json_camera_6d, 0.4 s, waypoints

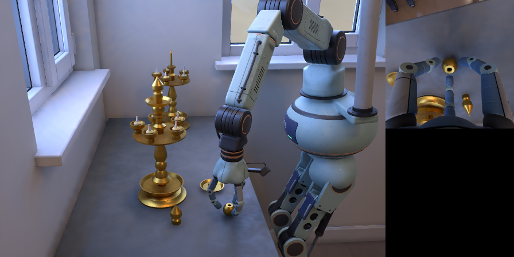R 103 213 1078, 0 92 39, -61 31 -73, 44, tips 0 -30 146, 26 15 147, -26 15 147. Base. Camera 648, -1 -92 -39
{"arm": {"position": [0.103, 0.213, 1.078], "rotation": [0.789, 0.241, -0.565, -0.614, 0.311, -0.725], "gripper": 0.044, "thumb": [0.000, -0.030, 0.146], "index": [0.026, 0.015, 0.147], "middle": [-0.026, 0.015, 0.147]}, "base": [0.000, 0.000, 0.000]}

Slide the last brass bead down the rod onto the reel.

{"arm": {"position": [0.103, 0.222, 1.082], "rotation": [0.785, 0.247, -0.568, -0.620, 0.309, -0.722], "gripper": 0.043, "thumb": [0.000, -0.030, 0.147], "index": [0.026, 0.015, 0.147], "middle": [-0.026, 0.015, 0.147]}, "base": [0.000, 0.000, 0.000]}
